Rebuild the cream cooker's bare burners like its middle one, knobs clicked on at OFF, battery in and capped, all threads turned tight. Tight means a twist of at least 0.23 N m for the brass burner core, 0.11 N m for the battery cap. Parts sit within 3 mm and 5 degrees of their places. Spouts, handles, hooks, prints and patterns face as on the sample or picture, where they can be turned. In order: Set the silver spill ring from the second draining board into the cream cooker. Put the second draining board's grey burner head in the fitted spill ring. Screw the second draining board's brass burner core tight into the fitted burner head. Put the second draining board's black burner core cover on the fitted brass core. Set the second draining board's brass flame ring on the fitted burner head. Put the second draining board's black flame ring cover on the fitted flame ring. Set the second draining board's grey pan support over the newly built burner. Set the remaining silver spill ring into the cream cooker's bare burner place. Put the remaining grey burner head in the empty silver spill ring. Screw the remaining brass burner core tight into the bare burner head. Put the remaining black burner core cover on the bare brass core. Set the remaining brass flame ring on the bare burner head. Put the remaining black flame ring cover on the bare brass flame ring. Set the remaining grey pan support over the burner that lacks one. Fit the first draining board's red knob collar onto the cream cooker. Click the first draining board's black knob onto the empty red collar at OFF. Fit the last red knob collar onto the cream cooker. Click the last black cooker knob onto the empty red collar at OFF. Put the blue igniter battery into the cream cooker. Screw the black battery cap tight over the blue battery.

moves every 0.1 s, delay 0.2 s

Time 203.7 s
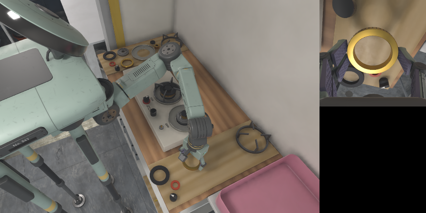C552 R534716353500600499571499429082e507655443

R496480561501496501500
R496483561501495501500
R496487560500495500500
R497496561500495500500
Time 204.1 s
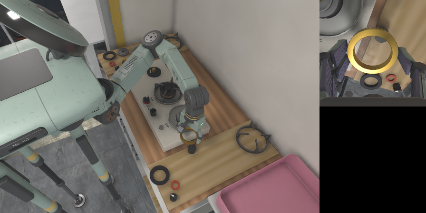C552 R532707378500600500575500434082e488655460

R497507556501495501500
R498519537501496501500
R499526515501497500500
R500519503
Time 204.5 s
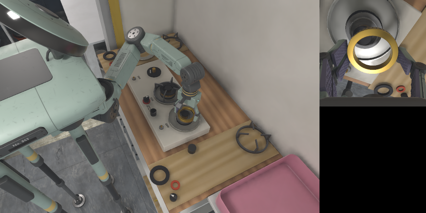C552 R531708402500600500580500440082e471661470

hold
R500500500
hold
hold
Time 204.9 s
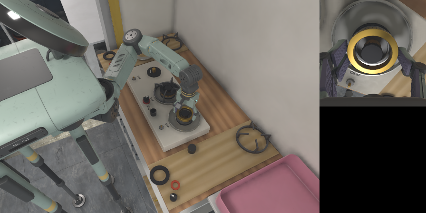C552 R531714404500600500581500441082e471663471

R500501500
R500502500
R500504500
R500504500
R500504500
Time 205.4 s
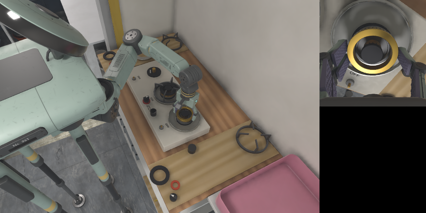C552 R531715404500600500581500441082e471664471

R499504500
R499504500
R500503500
hold
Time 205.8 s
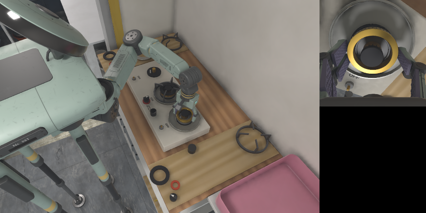C552 R531717404500600500581500441082e471665471

hold
R500500500500500500513
hold
hold
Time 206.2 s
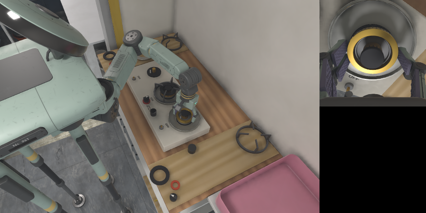C552 R531718404500600500581500441083e471665471

hold
hold
hold
R499489497500500500506
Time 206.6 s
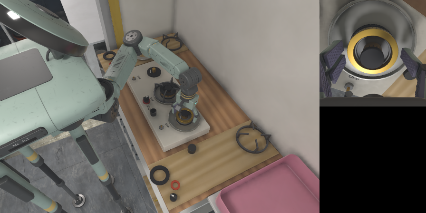C552 R531718404500600500581500441095e471665471

R496478490
R487481472500496500500
R478492454500492500500
R475502444500488500500
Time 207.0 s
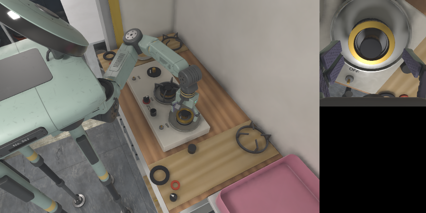C552 R528711398500600500582500443101e473660469

R474507442499484500500
R474511443499483501500e539487473
R474514444499484501500e546498468
R475516444499484500500e547497462
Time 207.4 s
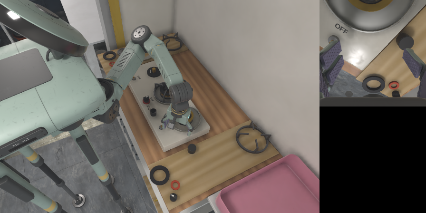C552 R517713374500600501592500461101e487652459

R474518443499483500500e551505455
R475520445499483500500e549504449
R476523447499484500500e543501445
R481522460499487500500e534511455
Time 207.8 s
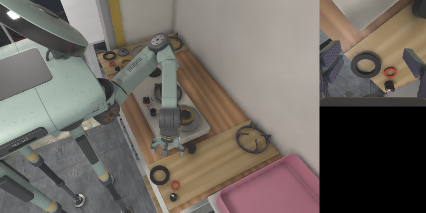C552 R505722348500600501599500488101e508653440

R486520471499490500500e526519466
R494512485
hold
hold
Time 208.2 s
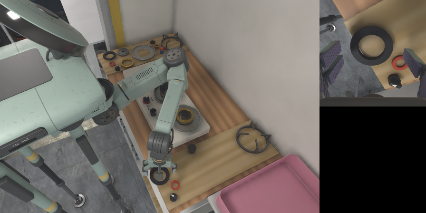C552 R500729338500600501600500500101e519657425

R500500500
R500502500
R500509500
R500515500
